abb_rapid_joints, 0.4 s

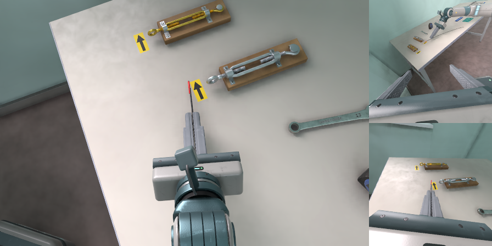R joints -30 78 39 118 -94 48 -2, 575 -502 39, 76 30 -58, 37 -93 0, 1. L joints 72 29 -39 106 -81 81 -20, 589 6 184, 6 -82 -57, -100 -2 -9, 128. Torso joints 532. Camera 357 -588 719, 29 14 -95, 30 -95 -5
T_ROB_R: MoveAbsJ [-29.5,77.7,38.6,117.9,-94.1,47.8,-1.8], vmax, fine, tool0;
T_ROB_R: g_MoveTo 1.4;
T_ROB_L: MoveAbsJ [72.0,29.1,-38.8,106.1,-81.3,80.7,-19.7], vmax, fine, tool0;
T_ROB_L: g_MoveTo 128.0;
Set_torso [532.0];

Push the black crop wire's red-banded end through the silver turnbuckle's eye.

T_ROB_R: MoveAbsJ [-22.9,80.6,32.5,95.1,-61.4,57.0,-45.6], vmax, fine, tool0;
T_ROB_R: g_MoveTo 0.2;
T_ROB_L: MoveAbsJ [72.0,29.2,-38.8,106.1,-81.3,80.7,-19.7], vmax, fine, tool0;
